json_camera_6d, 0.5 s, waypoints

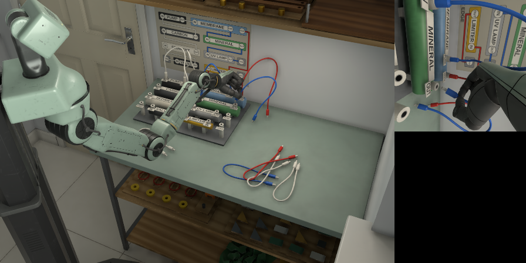R 201 -166 1895, 83 48 29, 11 -64 76, 0, tips 23 46 129, 25 62 130, 8 55 75, -14 52 67. Base. Camera 1249, -4 -76 -65
{"arm": {"position": [0.201, -0.166, 1.895], "rotation": [-0.552, 0.594, 0.585, 0.110, -0.644, 0.757], "gripper": 0.000, "thumb": [0.023, 0.046, 0.129], "index": [0.025, 0.062, 0.130], "middle": [0.008, 0.055, 0.075], "ring": [-0.014, 0.052, 0.067]}, "base": [0.000, 0.000, 0.000]}

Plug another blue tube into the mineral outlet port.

{"arm": {"position": [0.200, -0.166, 1.896], "rotation": [-0.551, 0.596, 0.584, 0.102, -0.647, 0.756], "gripper": 0.001, "thumb": [0.024, 0.058, 0.123], "index": [0.027, 0.051, 0.124], "middle": [0.008, 0.054, 0.075], "ring": [-0.014, 0.052, 0.067]}, "base": [0.000, 0.000, 0.000]}
